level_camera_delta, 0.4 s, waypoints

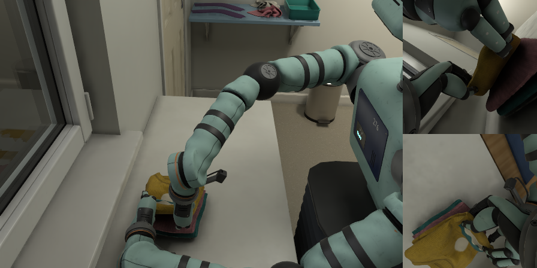R -36 652 587, -7 68 73, -14 71 -69, 4, tips 14 33 104, 17 48 105, 3 50 104. L -134 652 602, -24 65 72, -13 71 -69, 3, tips 14 -33 103, 18 -49 105, 4 -48 106. Base. Camera 1542, 1 58 82, 100 -1 0

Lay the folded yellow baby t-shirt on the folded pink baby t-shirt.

R498512496500500500497t502517493i500490495m500495498 L498514496500500500497t500485494i499513495m500506497 B500500500
